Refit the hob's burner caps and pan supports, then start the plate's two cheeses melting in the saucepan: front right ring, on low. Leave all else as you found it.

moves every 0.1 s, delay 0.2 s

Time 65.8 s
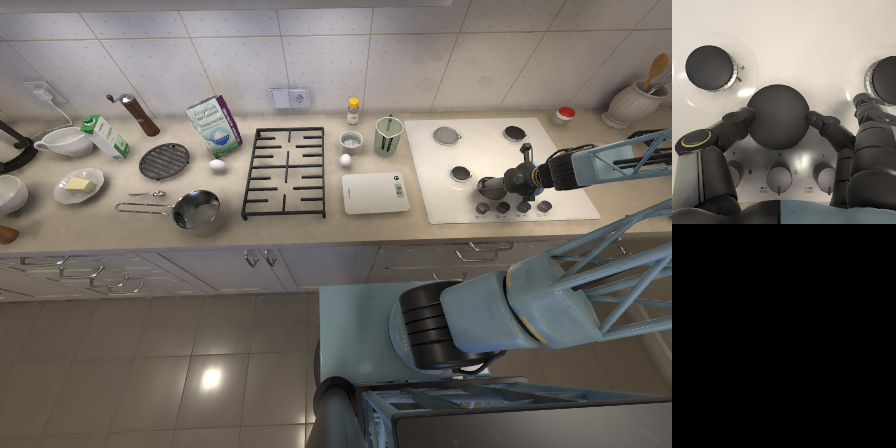C560 R639670384502586551600496504068t500449675i530598675m500540678r470595676e616519282

R496482508500501500500
R492482519500503500500
R488486529500504500500
R487493533500505501500e485497527
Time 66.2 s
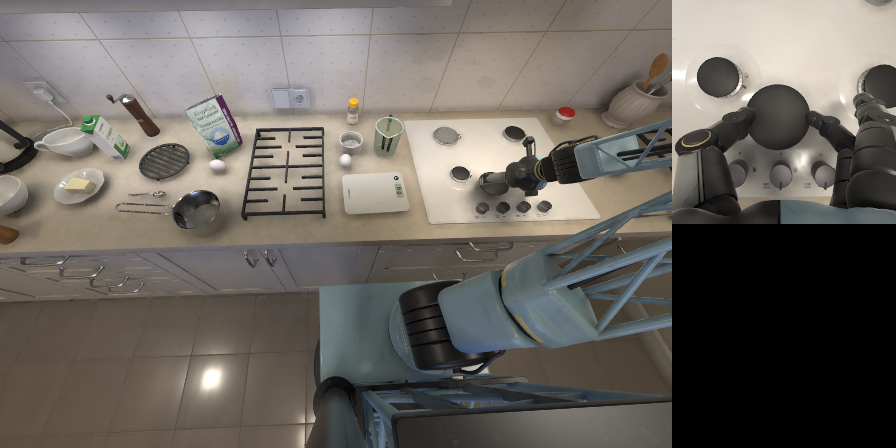C560 R638664388503586552600496502068t500449675i530598675m500540678r470595676e609515284

R487497531500505501500
R487499530500506501500
R487500530500506500500
R487499529500505500500
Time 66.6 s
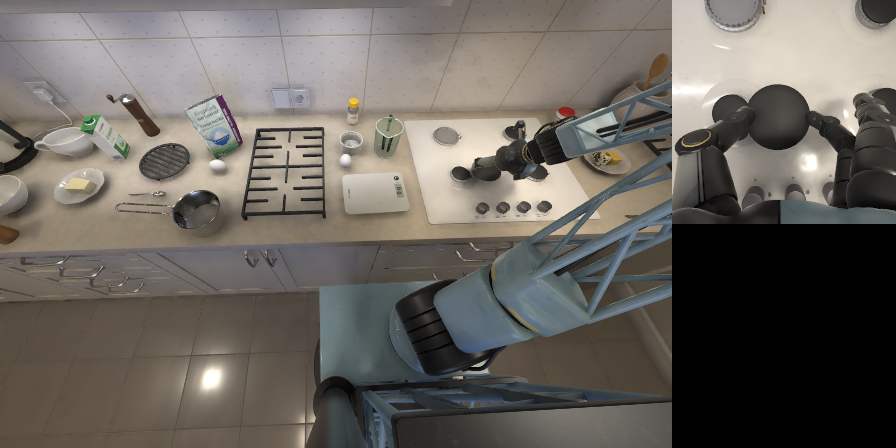C560 R632662401505586551600497495068t500449675i530598675m500540678r470595676e602514296

R489499527501505500500
R488499527501505501500
R488500528500505501500
R488499528500505500500
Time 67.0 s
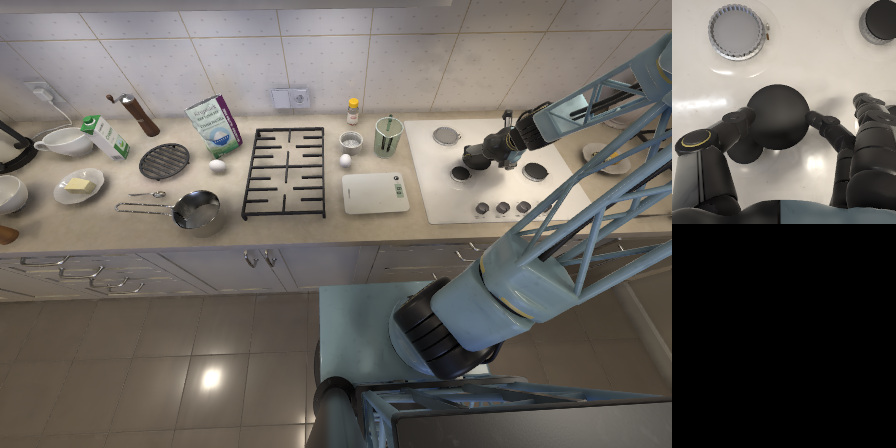C560 R628662411508586551599498488068t500449675i530598675m500540678r470595676e597515304

R488499528500505500500
R488500527500505500500
R488500528500505501500
R487500528500505501500
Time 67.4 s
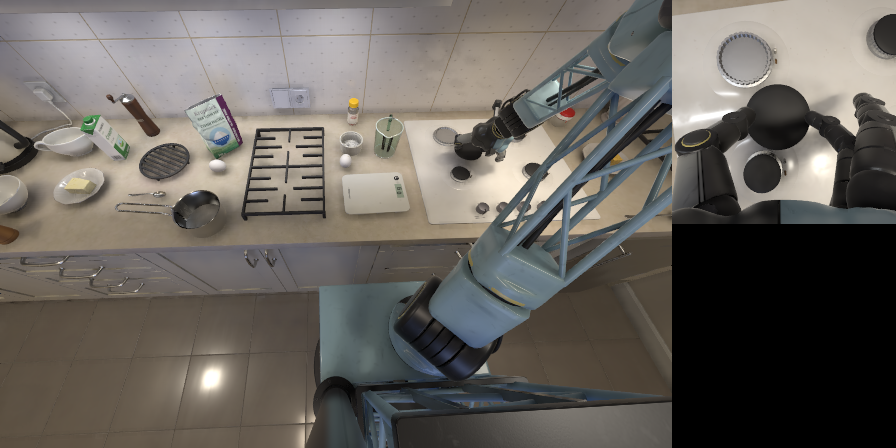C560 R624662423510586550598499481068t500449675i530598675m500540678r470595676e589516315

R488499529500506500500
R487499529501505500500
R486502531501505500500
R487504533500504500500
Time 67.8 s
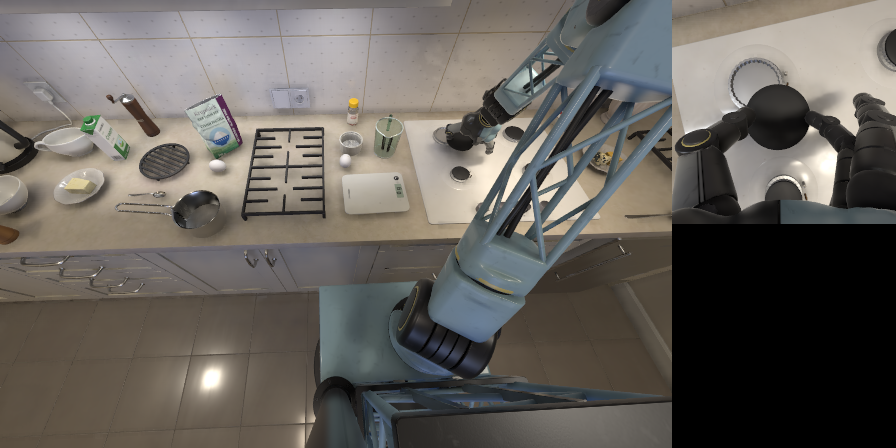C560 R618662435513586549596500474068t500449675i530598675m500540678r470595676e579518326

R488504530
R490504522500501500500
R496502510e489506511
R499500504e493502505
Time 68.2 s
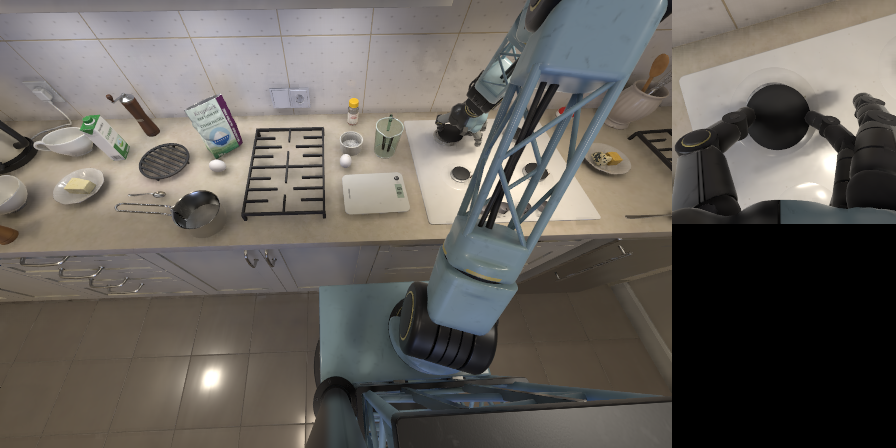C560 R614664447515586549595501470068t500449675i530598675m500540678r470595676e569523337

R499499501e498500500
Re501500499
hold
hold
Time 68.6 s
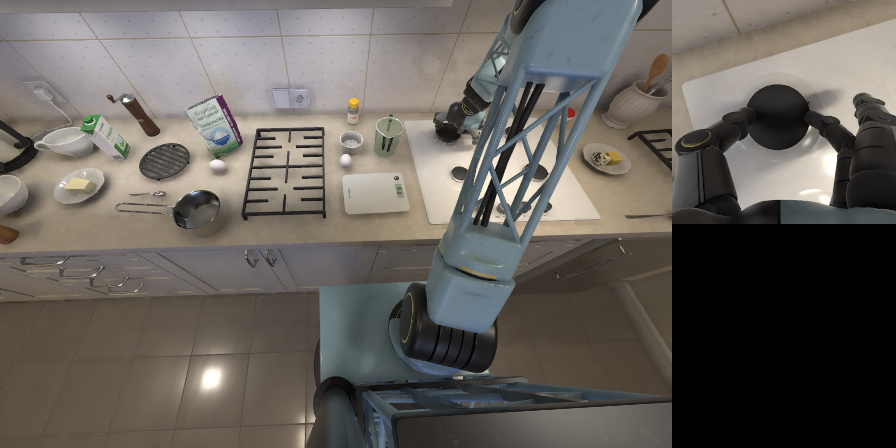C560 R613664449515586549595501469068t500449675i530598675m500540678r470595676e566524340

R500501499
R500504498
R500506499
R500506499e499503504
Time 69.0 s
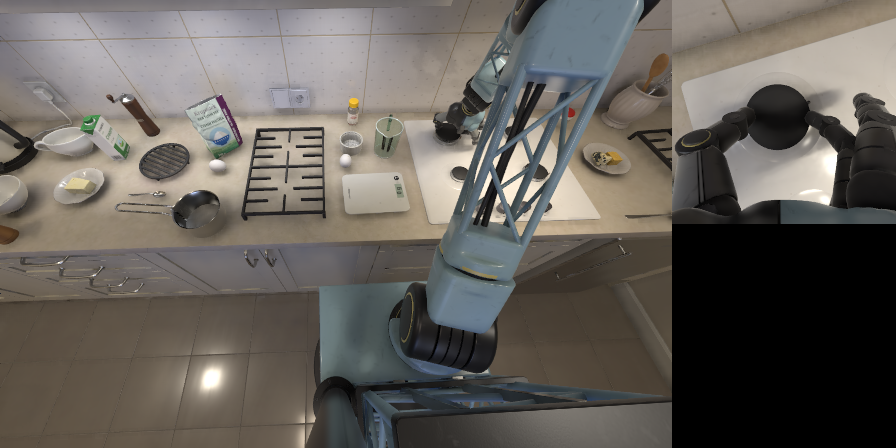C560 R612665449515586549595501469068t500449675i530598675m500540678r470595676e567524340

R500506499
R499506499
hold
R500501500
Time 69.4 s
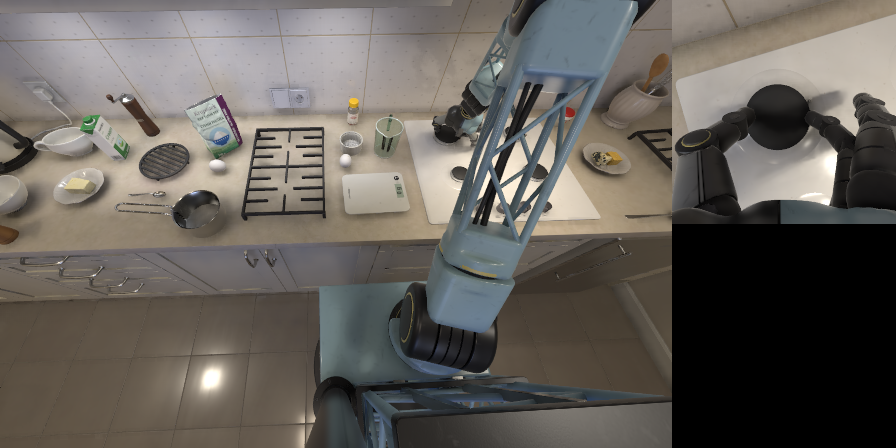C560 R613668449515586549595501469068t500449675i530598675m500540678r470595676e567525342

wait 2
R500501500t500526496i500500499m500458485r500501500
Rt500514499i500509495m500476494r500510495
Rt500496501i500521487m500506501r500517491
Rt500486500i500521486m500524500r500521487
Rt500483500i500518486m500528499r500518488
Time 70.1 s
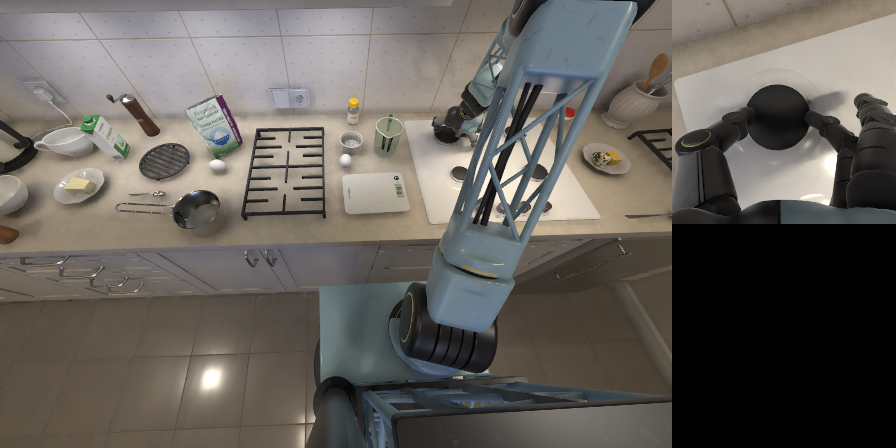C560 R612668449515586549595501469068t500448675i530602673m500540678r470600674e567526342

R500502500t500483500m500522499r500513490
Ri500509492m500508499r500508493
Rt500498500i500505496m500501500
Rt500502500i500505496m500499500
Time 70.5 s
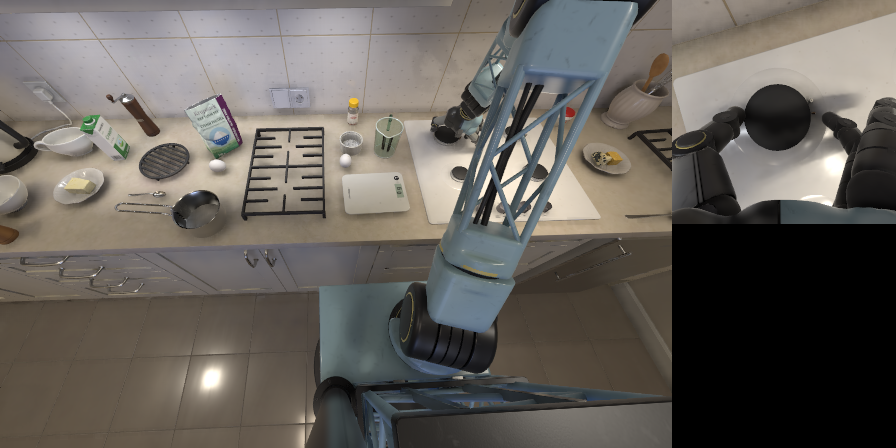C560 R612668449515586549595501469110t500433676i530620662m500565678r470622660e567526342

hold
R500498500
R500494500
R500489500
R500483499
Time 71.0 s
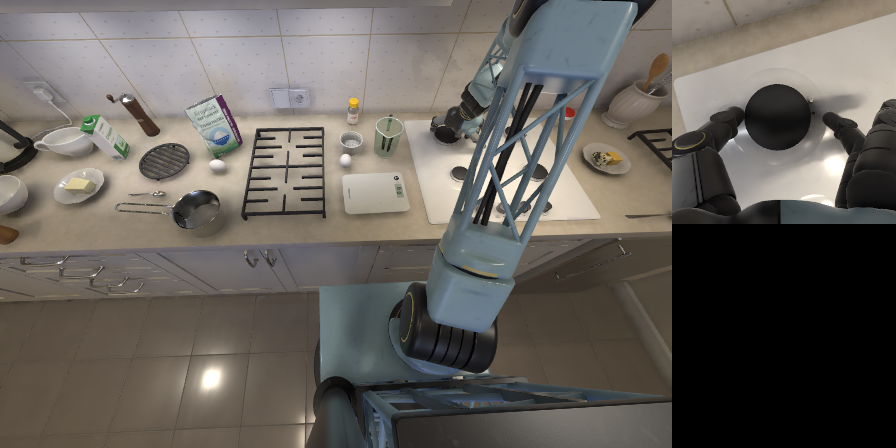C560 R612668449515586549595501469109t500433676i530623658m500565678r470624657e567526342

R500480500
R500481500
R500486500
R500493500
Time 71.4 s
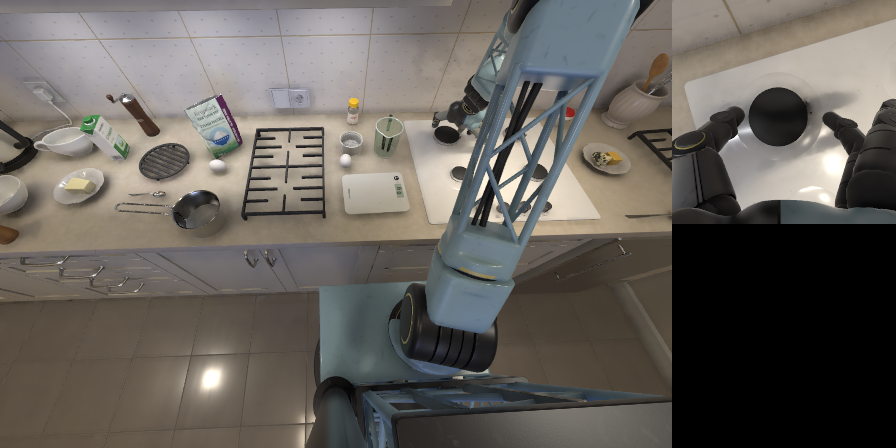C560 R613662449515586549595501469109t500433676i530623658m500565678r470624657e564523339

hold
hold
hold
hold
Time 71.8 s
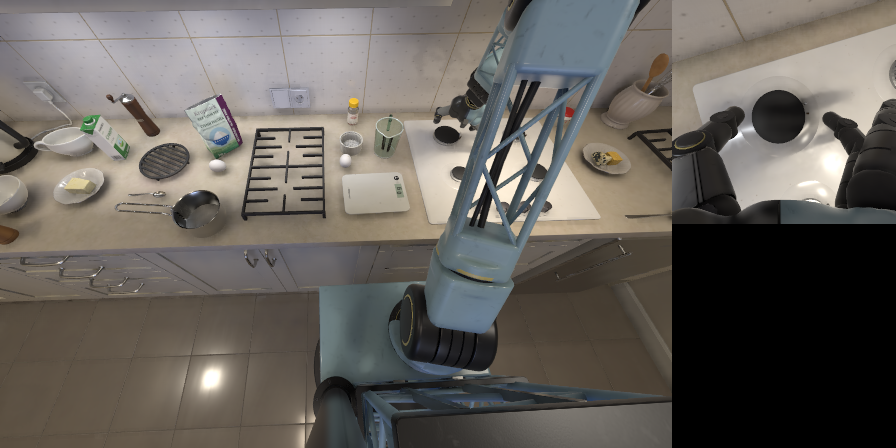C560 R612658449515586549595501469109t500433676i530623658m500565678r470624657e562522338

Rt500495501i500495503m500505501r500494505
Rt500488502i500487510m500510502r500483513
Rt500479501i500476516m500520501r500472518
Rt500482500i500481511m500519499r500472516
Ri500489506m500513499
Rt500494499i500499500m500506499
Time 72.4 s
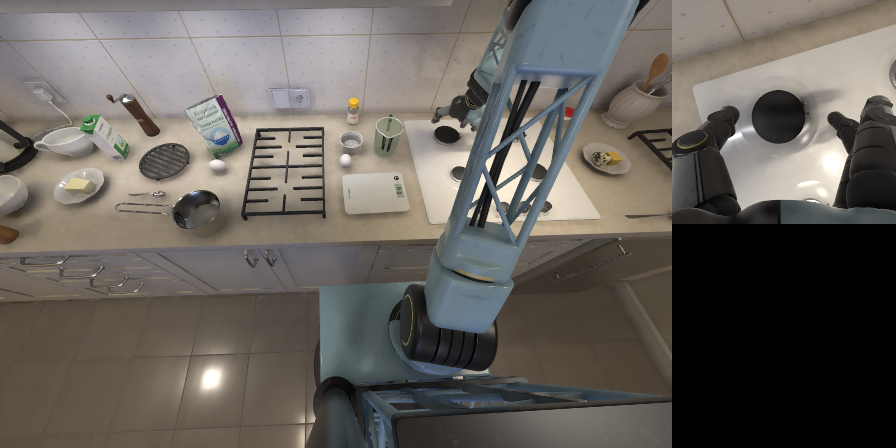C560 R612658449515586549595501469131t500422678i530607671m500576679r470610668e562522338

Rt500495499m500503500
hold
R500500497500502500500t500501499i500498498m500497500r500496500
R500499490501505502500t500507500i500494498m500493500r500493501
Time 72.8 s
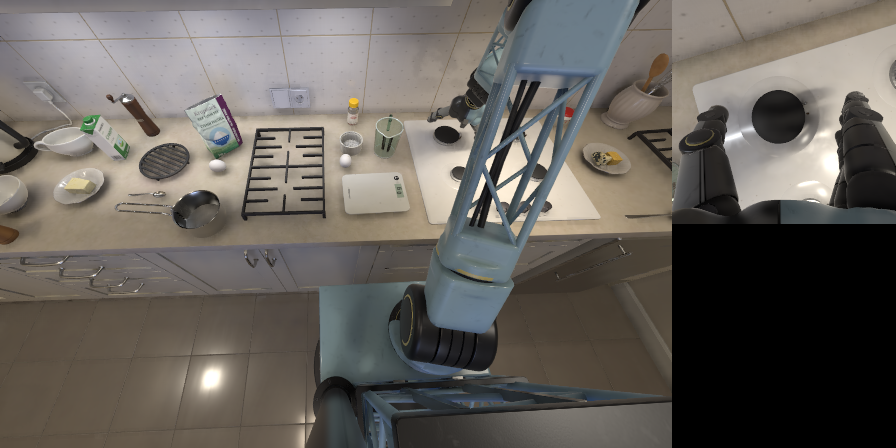C560 R612658449515586549595501469152t500410677i530590680m500590678r470591678e562522338

R499498481502510505500t500510500i500490498m500490500r500491500
R499498469502515508500t500510500i500492498m500490500r500490500
R498498461502520510500t500509500i500493499m500490500r500490500
R497497455503523512500t500508500i500492500m500490500r500490500
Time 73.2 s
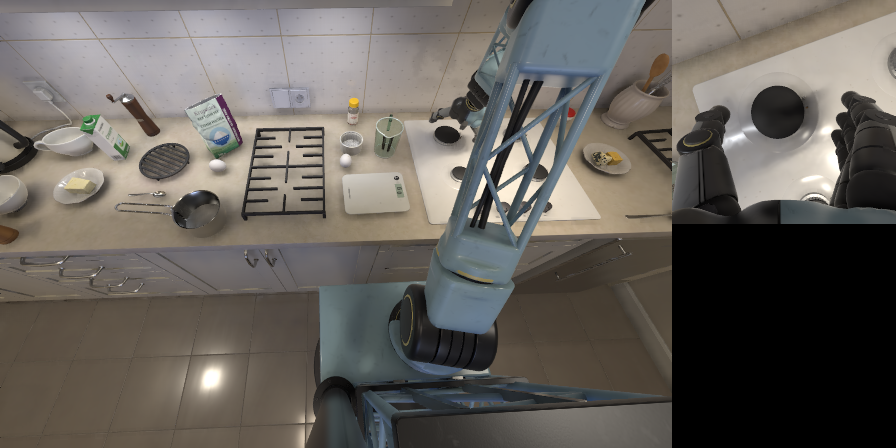C560 R612658445516586549593505463146t500414676i530583679m500583678r470584678e561520335

R497497454503525513500t500506500i500490500m500489500r500489500
R497498458504525513500t500506500i500489500m500489500r500489500
R494499465504525512500t500506499i500489500m500489500r500489500
R494499470504526512500t500507499i500489500m500489500r500489500
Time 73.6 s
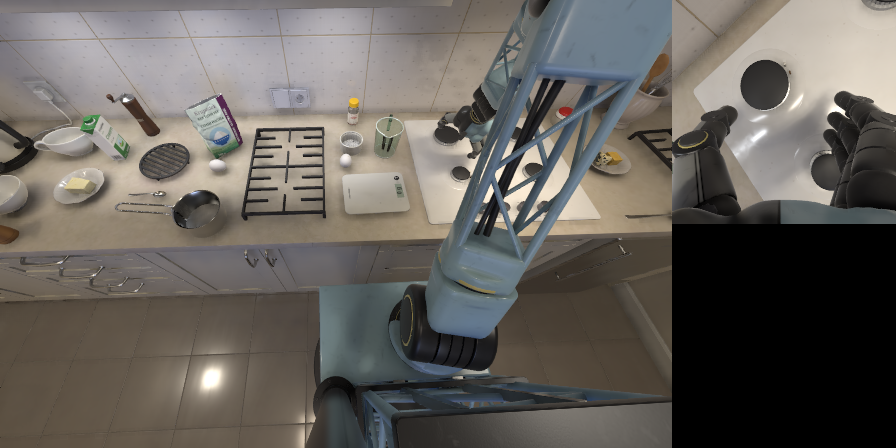C560 R612657427517586548574521436123t500424677i530573679m500571678r470571678e560514325

R492499474505525512500t500508499i500489500m500489500r500489500
R491500477505525512500t500508500i500489500m500489500r500488500
R493499476505525512500t500509500i500489500m500489500r500488500
R491499477505525512500t500510500i500489500m500489500r500488500
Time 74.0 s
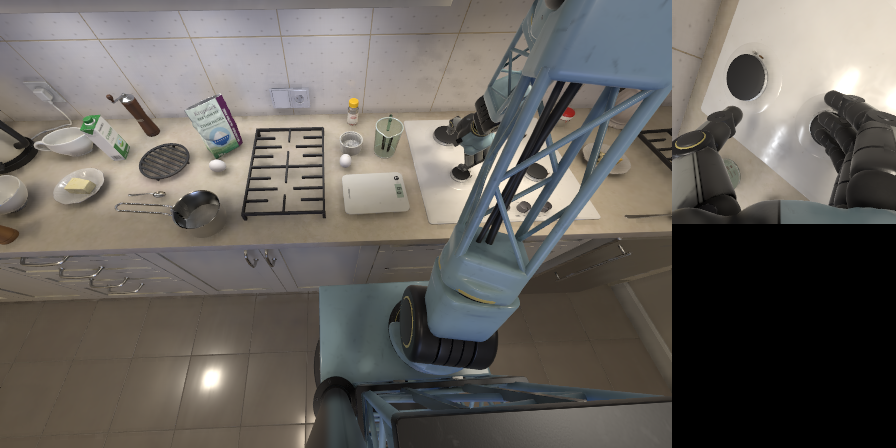C560 R609656415519586548542537417103t500432676i530559678m500557678r470558678e558509316

R492499477506525512500t500510500i500488500m500488500r500488500
R491500478506525512500t500510500i500488500m500488500r500488500
R489501480505525512500t500510500i500488500m500488500r500488500
R482501484505525513500t500510500i500488500m500488500r500488500
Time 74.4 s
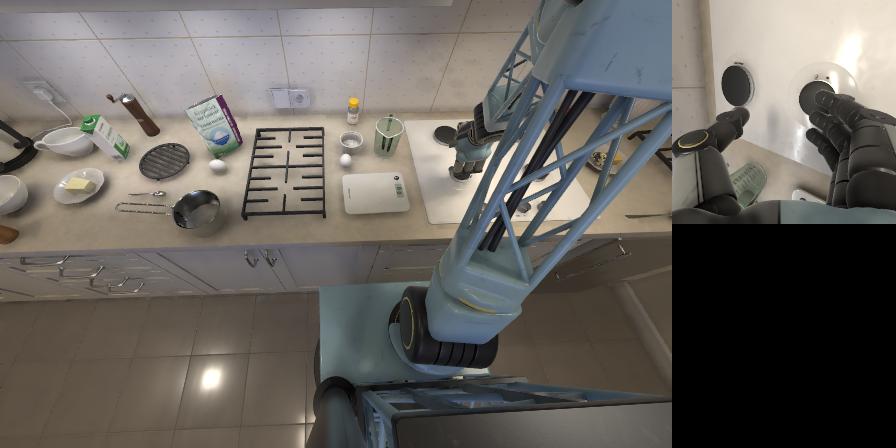C560 R605655404522585548498549413076t500443676i530544678m500542678r470542678e557505306

R477501489506525513500t500511500i500488500m500488500r500489500
R472501492506524513500t500512500i500494500m500494500r500495500e499496488
R469501495506524513500t500512500i500494500m500496500r500496500e502497489
R468501496507524514500t500512500e500497491
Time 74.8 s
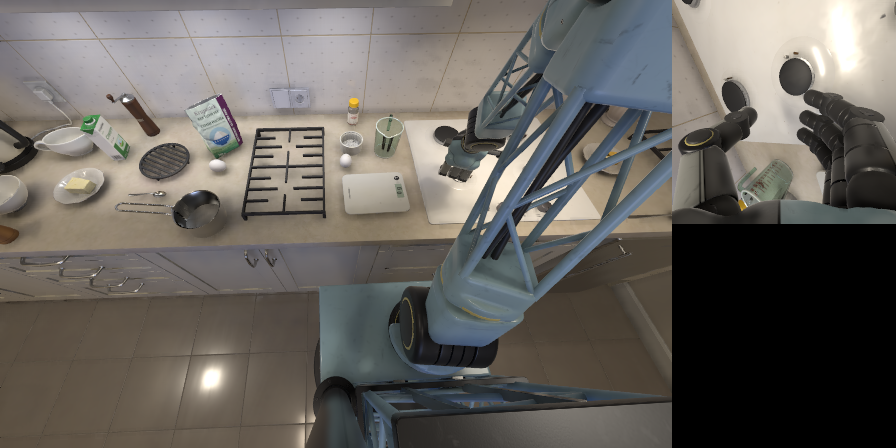C560 R598655398523585547459553426051t500454676i530530678m500528679r470528678e554503301

R467501496507524514500t500512500e496498493
R464501496507525515500t500505499i500496499m500497499r500497499e494498493
R464501496507526515500i500499500m500499500r500499500
R467501497506525514500t500502500
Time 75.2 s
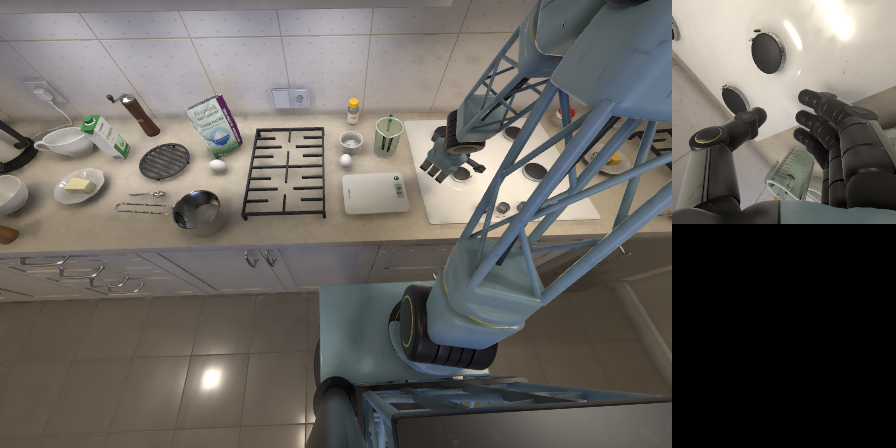C560 R584655396523585548427548450036t500467676i530526678m500526678r470526678e553502297

R467501497506524514500t500505499i500498500m500498500r500498500
R465500498506524514500t500515496i500493498m500493498r500493498
R465500498506524514500t500501500i500501500m500501500r500501500
R465501498506524514500t500499501i500502500
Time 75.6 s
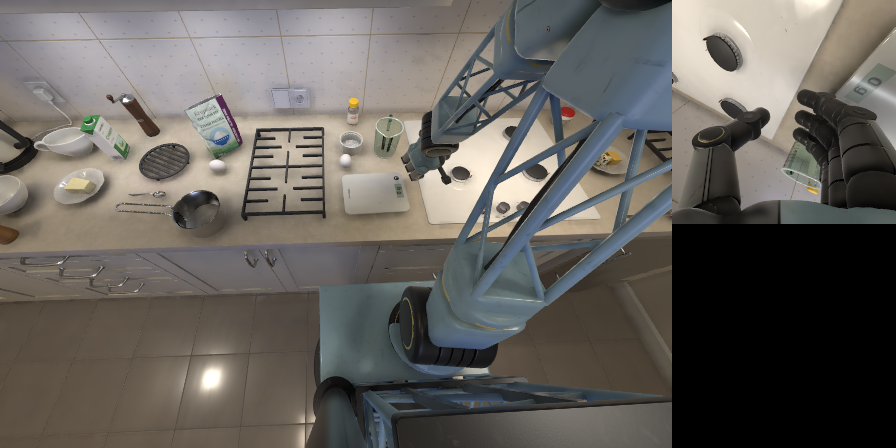C560 R572655395523585547409536480032t500469676i530525678m500525678r470525678e550502296

R466501498505524514500i500504501m500504501
R466500498505525514500t500498501
R466500498505525514500
R465500498505524513500
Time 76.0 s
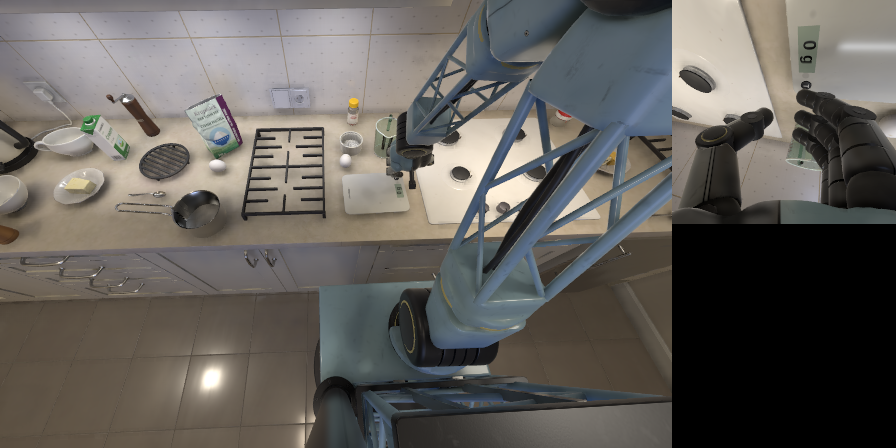C560 R556655394523586546403515520029t500473676i530525678m500525678r470525678e546502295

R466500498505524513500
R466501498504525513500
R467501498504525513500
R466500498504525513500
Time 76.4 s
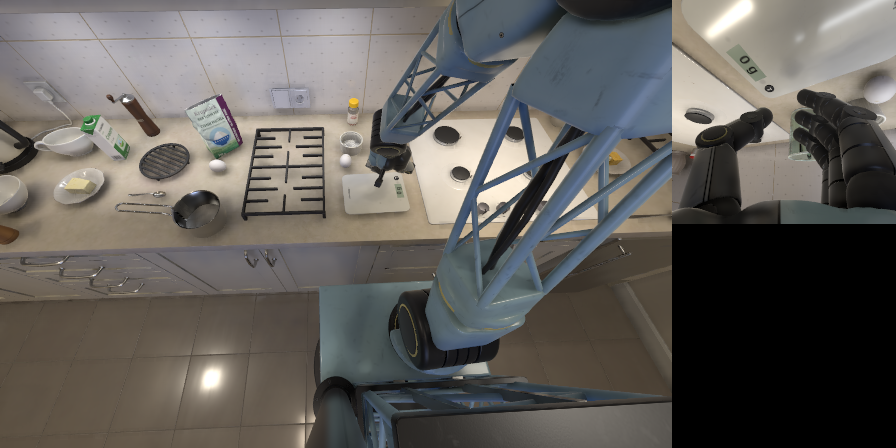C560 R543655393523586545413497550030t500472676i530525678m500525678r470526678e544502296

R466500498504525513500
R466500498504525513500
R467500499503525513500
R467500498503525513500
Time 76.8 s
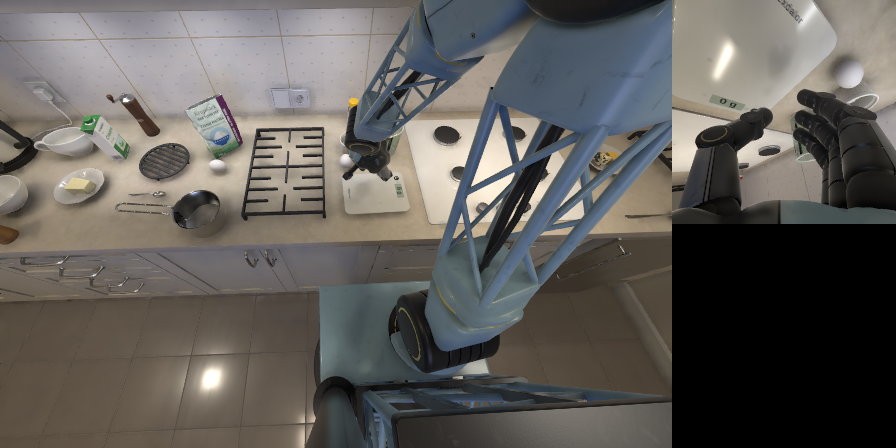C560 R528656392523588542443477579030t500472676i530525678m500525678r470526678e539503299

R468500498502526512500
R469500498502526511500
R469500499502526511500
R469500499502526512500
